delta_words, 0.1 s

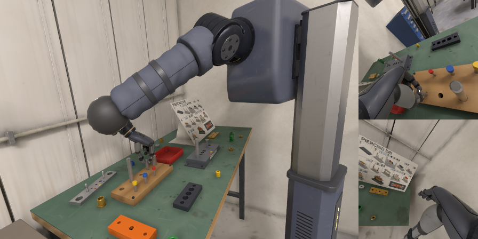R 441 -6 1132, 0 100 0, -62 0 79, 96, tips 15 -12 123, 21 106 124, 4 106 125, -13 107 122, -28 104 102. L -167 321 683, 1 100 0, -100 1 -4, 0, tips 14 -35 124, 16 -56 125, 6 -44 68, -10 -40 60, -21 -40 54. Base. Camera 1206, -2 21 98, 100 8 0

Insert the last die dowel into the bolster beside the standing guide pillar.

R right 0 L up 15t503482494i503517493m500500497r500499497l500500499 B500500500
